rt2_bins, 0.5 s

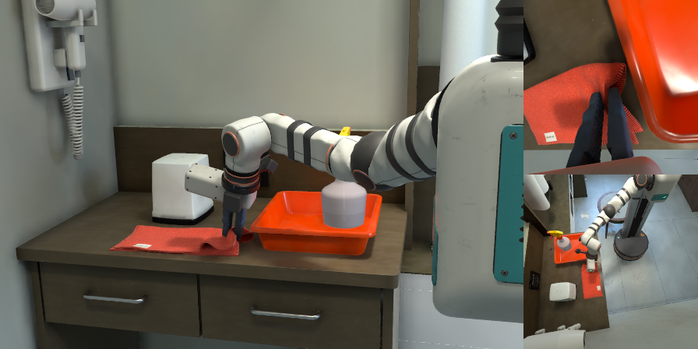R 483 -566 817, 22 -33 -92, -97 3 -24, 11. Camera 130 547 1204, 25 -94 -23, -97 -25 -3

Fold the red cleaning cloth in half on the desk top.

0 132 130 161 126 128 139 199
